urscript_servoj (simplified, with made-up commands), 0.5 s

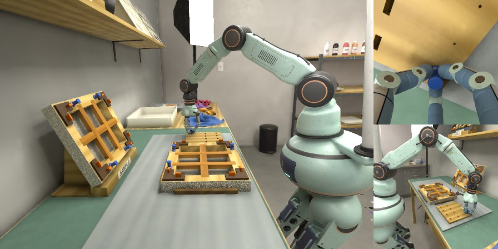R joints 35 45 82 5 48 -39, 463 -339 44, -1 0 -100, 100 0 -1, 9, tips 0 -13 147, 11 6 147, -11 6 148. Torso joints 288. Base. Camera 417 848 398, 5 -97 -26, -100 -5 -4
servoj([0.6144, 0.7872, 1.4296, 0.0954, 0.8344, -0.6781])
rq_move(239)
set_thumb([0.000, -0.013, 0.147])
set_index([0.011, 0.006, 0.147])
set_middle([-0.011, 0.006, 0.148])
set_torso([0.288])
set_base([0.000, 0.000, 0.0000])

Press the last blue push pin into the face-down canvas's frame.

servoj([0.6150, 0.7585, 1.4351, 0.0936, 0.8575, -0.6758])
rq_move(255)
set_thumb([0.000, -0.009, 0.145])
set_index([0.006, 0.003, 0.145])
set_middle([-0.006, 0.003, 0.145])
set_base([0.000, 0.000, -0.0001])
